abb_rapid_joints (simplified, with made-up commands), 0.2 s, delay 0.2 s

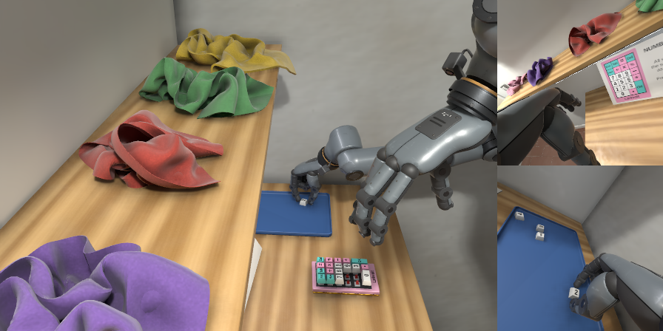R joints -26 30 17 102 5 -60 54, 342 -610 23, 0 -1 -100, 50 -87 1, 9, tips 17 28 123, 25 64 125, 6 44 75, -13 40 66. L joints 89 52 -59 109 -112 93 -107, 500 0 393, 0 0 -100, -100 0 0, 96, tips 17 13 122, 29 -106 123, 6 -107 125, -18 -107 121. Torso joints 727. Camera 825 399 715, -27 -84 -47, -95 32 -3
T_ROB_R: MoveAbsJ [-25.5,29.6,16.6,102.4,5.2,-60.2,54.0], v10, fine, tool0;
T_ROB_R: g_MoveTo 9.2;
T_ROB_R: Set_thumb [16.8,27.9,123.4];
T_ROB_R: Set_index [25.0,63.7,125.2];
T_ROB_R: Set_middle [5.6,43.5,74.8];
T_ROB_R: Set_ring [-13.1,40.2,66.3];
T_ROB_L: MoveAbsJ [88.7,52.1,-58.6,108.8,-112.2,92.7,-107.3], v10, fine, tool0;
T_ROB_L: g_MoveTo 96.0;
T_ROB_L: Set_thumb [16.8,12.6,122.0];
T_ROB_L: Set_index [29.1,-106.0,123.5];
T_ROB_L: Set_middle [5.6,-106.9,124.6];
T_ROB_L: Set_ring [-18.0,-107.0,121.0];
Set_torso [727.4];

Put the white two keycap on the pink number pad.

T_ROB_R: g_MoveTo 0.4;
T_ROB_R: Set_thumb [16.9,34.6,123.5];
T_ROB_R: Set_index [24.6,54.5,125.4];
T_ROB_R: Set_middle [5.6,43.6,74.2];
T_ROB_R: Set_ring [-13.2,40.2,66.4];
